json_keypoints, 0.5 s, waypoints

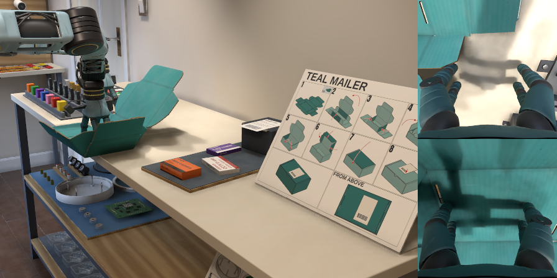R 438 85 834, 1 0 -100, -10 100 0, 112, tips 19 -67 131, 19 67 131, -19 66 131, -19 -67 131. L 551 358 859, 2 -15 -99, -10 98 -15, 100, tips 19 58 131, 19 -58 131, -19 -58 131, -19 58 131. Base. Camera 19 -1390 1275, 46 85 -28, 88 -48 -1
{"right": {"points": [436.5, 84.5, 954.2, 443.8, 19.3, 834.0, 431.2, 150.4, 834.3], "thumb": [18.7, -66.8, 130.8], "index": [18.6, 66.9, 130.8], "middle": [-18.6, 66.4, 131.4], "ring": [-18.6, -67.5, 130.7]}, "left": {"points": [548.7, 376.0, 977.3, 545.1, 416.7, 849.6, 556.6, 298.8, 867.9], "thumb": [18.6, 58.4, 131.3], "index": [18.6, -57.7, 131.2], "middle": [-18.6, -57.7, 131.0], "ring": [-18.6, 57.5, 131.4]}, "base": [0.0, 0.0, 0.000]}

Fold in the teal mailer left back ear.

{"right": {"points": [436.7, 82.8, 944.5, 442.6, 18.6, 823.7, 430.4, 149.8, 825.3], "thumb": [18.6, -65.8, 131.3], "index": [18.6, 66.2, 131.3], "middle": [-18.6, 66.3, 130.4], "ring": [-18.6, -65.7, 131.3]}, "left": {"points": [459.2, 313.7, 981.1, 454.6, 359.4, 852.2, 467.2, 230.4, 872.9], "thumb": [18.6, 66.3, 131.2], "index": [18.6, -68.4, 130.4], "middle": [-18.6, -65.6, 130.9], "ring": [-18.6, 65.7, 131.3]}, "base": [0.2, 0.5, 0.000]}
